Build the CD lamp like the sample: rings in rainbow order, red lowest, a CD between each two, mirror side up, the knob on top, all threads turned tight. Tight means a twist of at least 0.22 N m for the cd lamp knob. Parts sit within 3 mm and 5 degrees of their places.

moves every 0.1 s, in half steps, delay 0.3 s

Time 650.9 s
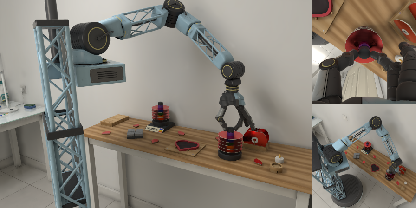C515 R588612554500600500600500503030t500473675i530597675m500526678r470600674e523474621

Rt500498500m500501500
Rt500496500m500503500
Rm500503500
hold
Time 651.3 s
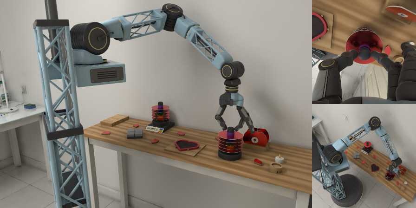C515 R588612555500600500596500472033t500472676i530600674m500528678r470600674e521478625

R500500500500480500500t500498500i500510494r500510494e506478487
R500500500500448500500i500516490r500514491e517448462
R502498498500422500500i500516489r500514491
R502498498500414500500i500514490r500512491e511468473
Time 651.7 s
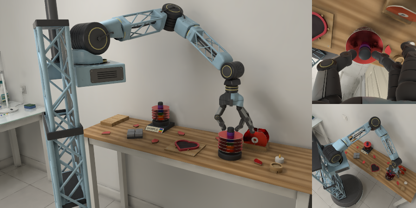C515 R588613555500600500596500473039t500468676i530601674m500531678r470601674e521478624

R500500500498414500500i500509493r500510492
R500498502500414500500i500506495r500505496
R500498500500412500500r500505496
R500500498500412500500i500504496r500505496
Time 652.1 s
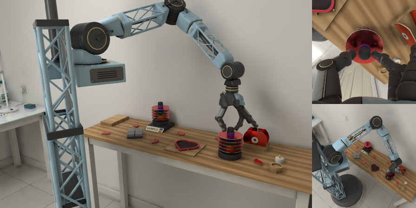C515 R588613555500600500596500527040t500467676i530621660m500531678r470618663e524470618

R500500500498414500500
R500498500500414500500e508476476
R498498500500414500500
R500500498500412500500
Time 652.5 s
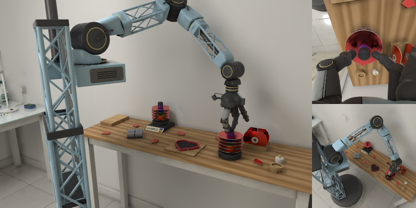C515 R588613555500600500561500579040t500467676i530622660m500531678r470623659e525466615

R500500502500410500500
R500500500500410500500
R500498498500412500500e508472468
R500498500500410498500
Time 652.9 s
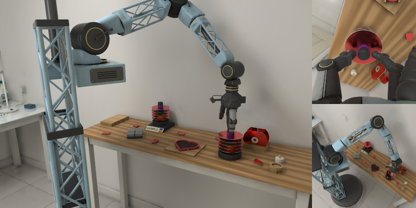C515 R588612555500600500502500600040t500467676i530622660m500531678r470625657e527461610

R500500500500408498500
R500500500500408500500
R500500498498408500500
R500498500500406500500e510474457
